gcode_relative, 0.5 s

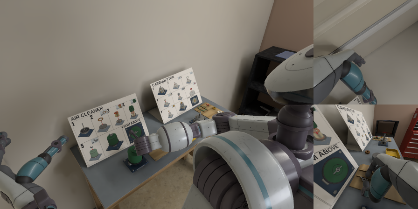R 646 219 13, 47 16 -87, 33 -95 0, 5, tips 24 39 133, 27 76 135, 9 54 93. L 274 625 562, 95 -31 6, -30 -95 -11, 119, tips 21 13 152, 30 -130 154, 6 -130 154. Base. Camera -160 453 914, 76 -29 -58, -36 -93 -1

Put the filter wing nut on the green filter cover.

T1 G91 G1 X0.0 Y0.0 Z0.0 A0.0 B0.0 C0.0 S0.0
T1 M100 (thumb) 0.2 7.3 -0.3
T1 M100 (index) 1.0 -8.3 0.0
